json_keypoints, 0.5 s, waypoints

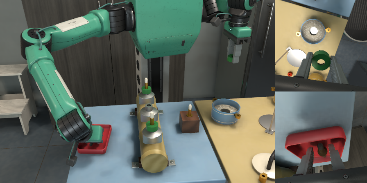R 528 -435 26, -59 23 -78, -35 -94 -1, 32. L 490 111 243, 0 0 -100, -99 14 0, 36. Camera 1273 -453 627, -84 21 -49, 27 96 -4
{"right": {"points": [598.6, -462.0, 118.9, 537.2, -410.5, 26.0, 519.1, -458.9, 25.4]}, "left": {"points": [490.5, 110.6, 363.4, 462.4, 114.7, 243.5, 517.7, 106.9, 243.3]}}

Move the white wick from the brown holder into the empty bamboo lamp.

{"right": {"points": [595.1, -457.0, 159.0, 537.2, -406.4, 63.3, 519.0, -454.8, 62.7]}, "left": {"points": [490.4, 110.7, 363.4, 467.4, 114.0, 243.5, 512.6, 107.7, 243.3]}}
